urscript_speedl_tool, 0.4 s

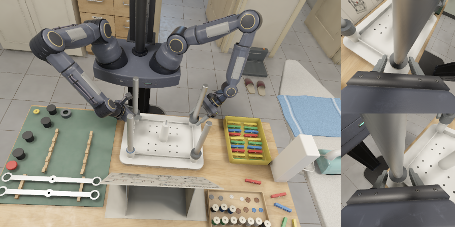R -55 978 740, 52 71 48, 68 -1 -73, 59. L 248 979 735, -63 71 -32, -46 0 89, 60. Base. Camera 1061, 10 79 61, 99 -13 0

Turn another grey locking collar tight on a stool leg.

speedl(in_tool([-0.001, 0.000, 0.000, 0.20, 0.00, -0.19]), a=5) # right
rq_move(152) # right
speedl(in_tool([0.000, 0.000, 0.000, 0.16, -0.01, -0.18]), a=5) # left
rq_move(146) # left
set_base([0.000, 0.000, 0.000])
